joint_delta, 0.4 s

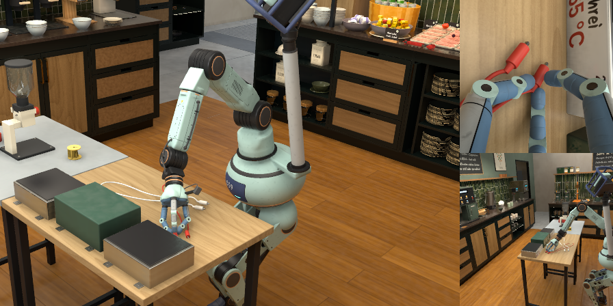R joints -22 32 110 -69 -30 97, 484 352 816, 33 69 -64, 93 -15 32, 12, tips 0 -11 145, 17 9 146, -9 8 145. Torso joints 166. Base. Camera 1229 1795 1796, -50 -77 -40, -85 53 4

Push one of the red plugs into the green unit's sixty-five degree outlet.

R500505496501501498488t500508498i500500500m508490493 B500500500
